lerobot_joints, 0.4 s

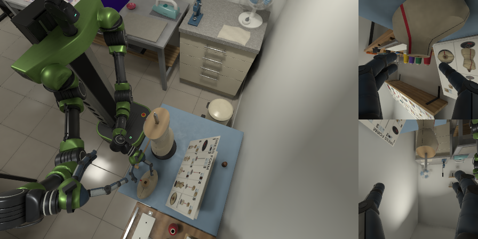R joints 51 85 70 77 -103 -139, 554 -486 1328, 23 85 -47, -97 22 -9, 126, tips 0 -73 146, 12 72 147, -12 71 147. L joints -62 48 60 -57 -70 -51, 571 -439 867, 59 -63 -50, 73 68 0, 76, tips 0 47 145, 12 -46 147, -12 -46 147. Torso joints 392. Base. Camera 804 -492 1921, -16 39 -91, 92 39 1
{"right_j1.pos": 51.3, "right_j2.pos": 84.8, "right_j3.pos": 69.7, "right_j4.pos": 76.7, "right_j5.pos": -103.2, "right_j6.pos": -139.2, "right_grip.pos": 100, "right_thumb_x.pos": 0.0, "right_thumb_y.pos": -72.9, "right_thumb_z.pos": 145.6, "right_index_x.pos": 11.5, "right_index_y.pos": 72.4, "right_index_z.pos": 146.6, "right_middle_x.pos": -11.5, "right_middle_y.pos": 71.5, "right_middle_z.pos": 146.7, "left_j1.pos": -61.5, "left_j2.pos": 48.1, "left_j3.pos": 60.0, "left_j4.pos": -56.8, "left_j5.pos": -70.2, "left_j6.pos": -50.7, "left_grip.pos": 61, "left_thumb_x.pos": 0.0, "left_thumb_y.pos": 47.4, "left_thumb_z.pos": 145.5, "left_index_x.pos": 11.5, "left_index_y.pos": -46.1, "left_index_z.pos": 146.7, "left_middle_x.pos": -11.5, "left_middle_y.pos": -46.1, "left_middle_z.pos": 146.7, "t1.pos": 391.6, "forward.pos": 0.0, "left.pos": 0.0, "turn_left.pos": 0.0}

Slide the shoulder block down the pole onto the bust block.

{"right_j1.pos": 51.3, "right_j2.pos": 84.8, "right_j3.pos": 69.7, "right_j4.pos": 76.7, "right_j5.pos": -103.2, "right_j6.pos": -139.2, "right_grip.pos": 100, "right_thumb_x.pos": 0.0, "right_thumb_y.pos": -72.9, "right_thumb_z.pos": 145.6, "right_index_x.pos": 11.5, "right_index_y.pos": 73.2, "right_index_z.pos": 146.6, "right_middle_x.pos": -11.5, "right_middle_y.pos": 71.8, "right_middle_z.pos": 146.6, "left_j1.pos": -61.1, "left_j2.pos": 52.9, "left_j3.pos": 45.6, "left_j4.pos": -60.4, "left_j5.pos": -64.6, "left_j6.pos": -41.9, "left_grip.pos": 43, "left_thumb_x.pos": 0.0, "left_thumb_y.pos": 35.2, "left_thumb_z.pos": 145.4, "left_index_x.pos": 11.5, "left_index_y.pos": -34.2, "left_index_z.pos": 146.7, "left_middle_x.pos": -11.5, "left_middle_y.pos": -34.1, "left_middle_z.pos": 146.7, "t1.pos": 391.6, "forward.pos": 0.0, "left.pos": -0.1, "turn_left.pos": 0.0}
